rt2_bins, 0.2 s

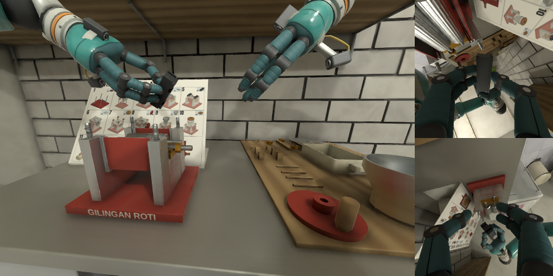R 419 -196 206, 28 59 -76, -84 54 11, 43, tips 0 -30 145, 12 30 147, -12 30 146. L 507 -37 215, -16 -83 -54, 73 -47 50, 21, tips 0 19 145, 12 -19 146, -12 -19 147. Base. Head -20 14. Camera 196 -32 184, 91 -33 -24, -34 -94 0

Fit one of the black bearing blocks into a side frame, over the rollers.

0 118 126 124 101 135 111 168 128 128 128 128 128 128 128 128 128 129 136 126 152 100 105 243 128 128 128 128 128 128 128 128 128 128 128 128 128 128
